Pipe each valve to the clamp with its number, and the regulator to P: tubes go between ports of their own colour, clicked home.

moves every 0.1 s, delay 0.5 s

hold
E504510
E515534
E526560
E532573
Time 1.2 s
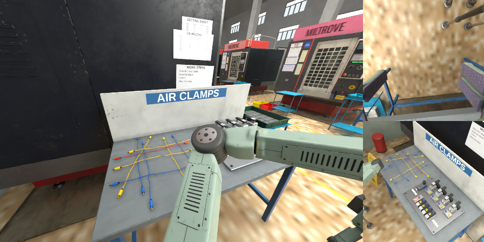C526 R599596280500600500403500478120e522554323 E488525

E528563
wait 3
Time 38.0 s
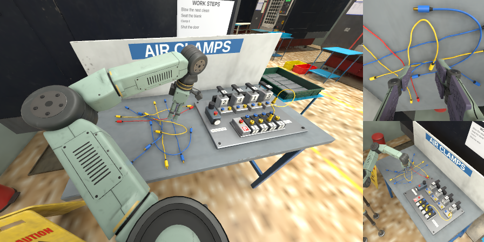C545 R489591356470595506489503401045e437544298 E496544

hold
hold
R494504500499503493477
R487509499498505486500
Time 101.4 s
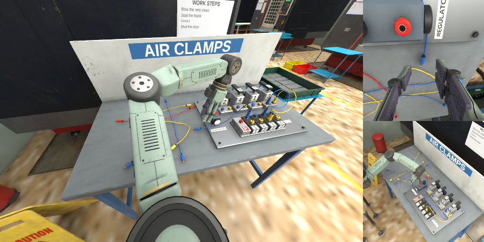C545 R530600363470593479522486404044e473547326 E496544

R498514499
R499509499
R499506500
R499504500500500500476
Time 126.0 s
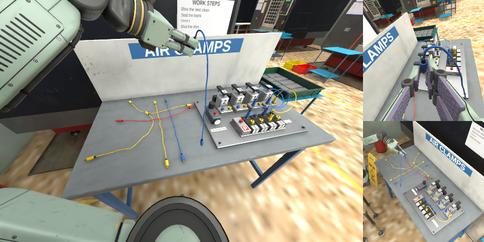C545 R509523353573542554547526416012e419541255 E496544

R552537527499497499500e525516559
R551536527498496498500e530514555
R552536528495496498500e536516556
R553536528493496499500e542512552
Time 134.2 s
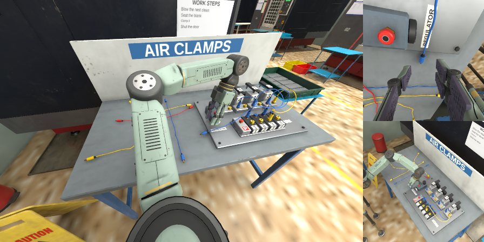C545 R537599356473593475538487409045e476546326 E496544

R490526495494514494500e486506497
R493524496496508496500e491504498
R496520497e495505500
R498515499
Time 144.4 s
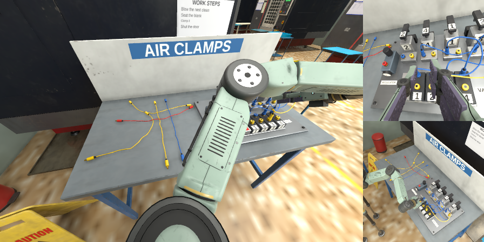C545 R602571359463563569593525527023e535535317 E496544

R433514508478509514500
R434514508477510513500
R435514508476511512500
R434514508475512511500
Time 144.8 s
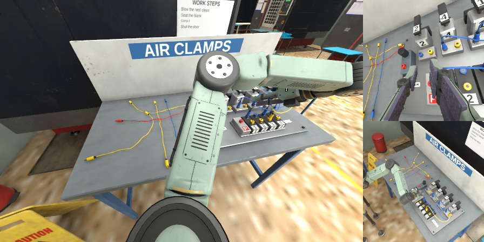C545 R582575361456567560588545514023e519533321 E496544

R434513508475512508500
R433513508475513507500
R435511508476513505500e451512490
R434511508477514503500
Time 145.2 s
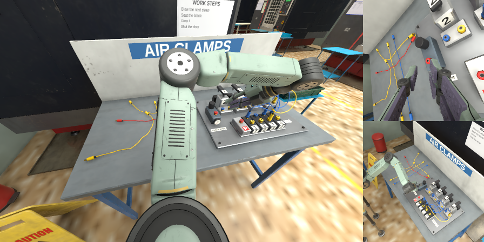C545 R555581363449573545577562486023e497532323 E496544

R433511508477514501500
R434510507479515500500
R435509507480515499522
R435509507481514497500
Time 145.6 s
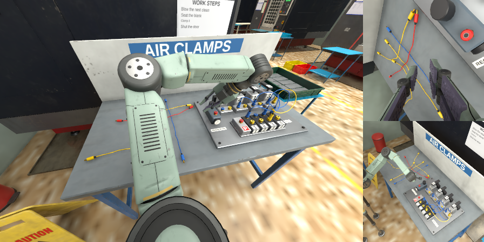C545 R526587366446580527563559449023e474534320 E496544

R434509508482514496500
R432509508484515495500
R434508507486514495500
R434507506487514495500
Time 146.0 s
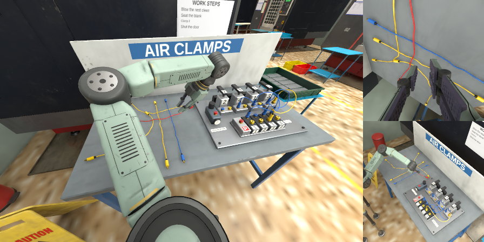C545 R497592370449585510548538421022e454540312 E496544

R435507506489513494500e481513485
R433506507491512494500
R438506506493511495500
R447504505494509496500
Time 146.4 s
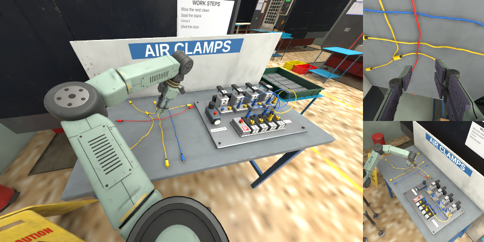C545 R469596372455589497531513406045e441545304 E496544

R458503505496506498500
R469502504498504499500
R481502503499503499500
R492500501
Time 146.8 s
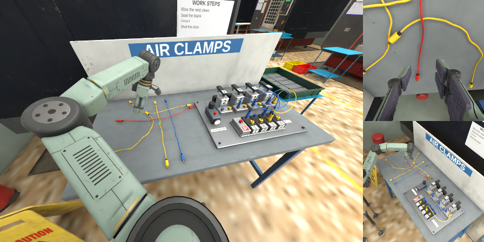C545 R440599375463592489513494401045e432550297 E496544

hold
R501499500500500501500
hold
R497504500499501503479
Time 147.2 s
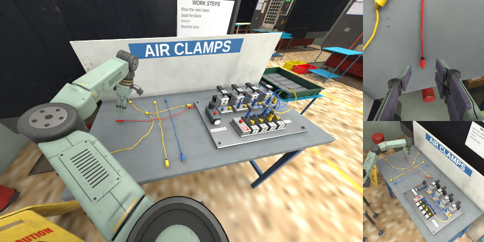C545 R421600376466593487503487401045e430552295 E496544

R491511499497501508500
R487519499494502513500
R488525498493503515500
R491525498495502512500
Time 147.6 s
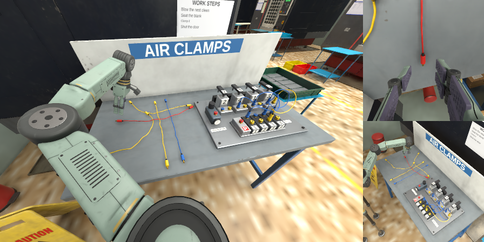C545 R419600377466593487502486401045e430552295 E496544

R494522498498501506500
R496517499
R497512499
R498508499
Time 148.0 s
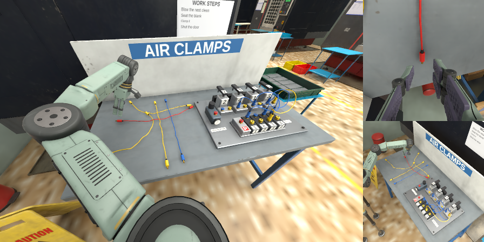C545 R416605376456588483502482402031e431553297 E496544

R499505500
R500503500500500500476
hold
hold
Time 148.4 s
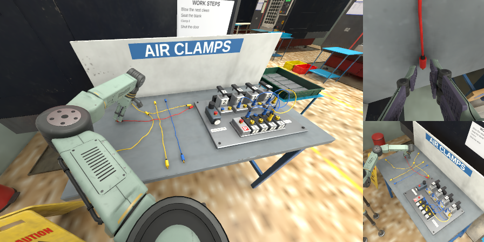C545 R413614375446582480502477403024e431557299 E496544

hold
hold
hold
hold
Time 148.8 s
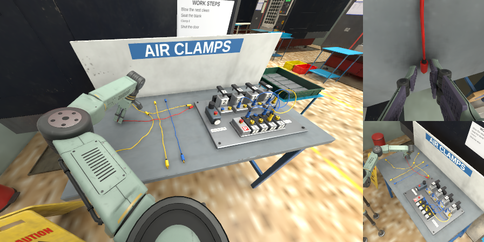C545 R412617375446582480502477403023e431558299 E496544

hold
R500497500
R500492500
R500486500
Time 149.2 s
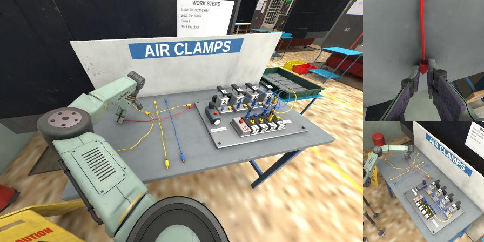C545 R412617375446582480502477403013e431558299 E496544

R500481500
R500483500
R500491500
hold
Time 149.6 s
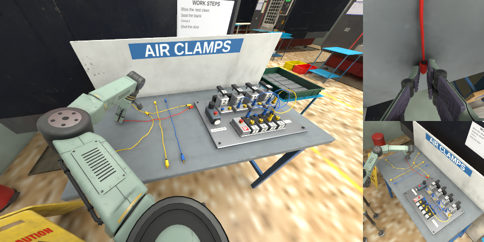C545 R412616375446582480502477403012e431557299 E496544

hold
R508486500501497494500
R517470500503493488500
R525455500504489484500
